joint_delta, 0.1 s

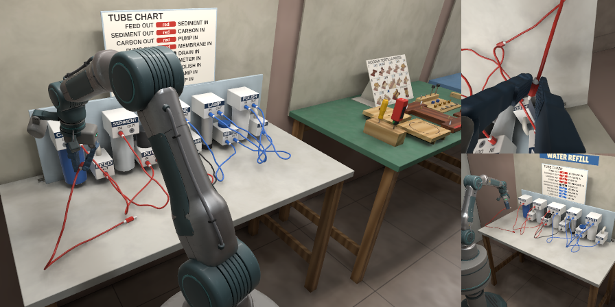R joints -25 25 92 -3 53 45, 583 250 219, 18 4 -98, 30 95 9, 12. Torso joints 96. Base. Camera -420 190 796, 80 -35 -49, -37 -93 6

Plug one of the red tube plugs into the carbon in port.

R512588344514577291491 B500500500
